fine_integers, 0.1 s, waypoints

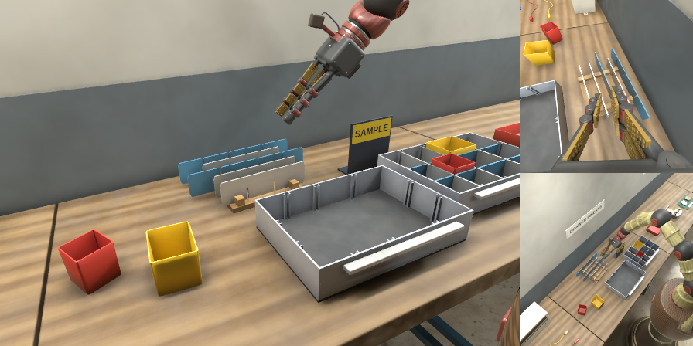R 692 -130 168, 34 57 -75, 90 -43 7, 18. Camera 142 322 369, 75 -50 -43, -57 -82 -5
69245,-13037,16849,-22428,-14527,-9083,1837

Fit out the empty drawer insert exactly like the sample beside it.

74456,-10685,16170,-21509,-15599,-8244,1837
